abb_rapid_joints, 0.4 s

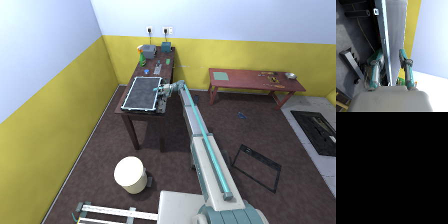R joints -10 79 222 211 71 -76 -7, 913 367 819, 0 93 -36, 0 36 93, 37. Torso joints 588. Base. Head 6 49. Camera 34 178 1575, 66 6 -75, 10 -100 0
MoveAbsJ [-10.2,78.6,221.7,211.4,70.8,-76.3,-7.0], vmax, fine, tool0;
g_MoveTo 37.0;
Set_torso [587.6];
Set_base [0.0,0.0,0.0];
Set_head [5.7,48.8];

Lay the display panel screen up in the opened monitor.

MoveAbsJ [-10.3,78.1,222.8,212.5,69.6,-75.8,-7.2], vmax, fine, tool0;
g_MoveTo 36.1;
Set_base [0.0,-0.1,0.0];
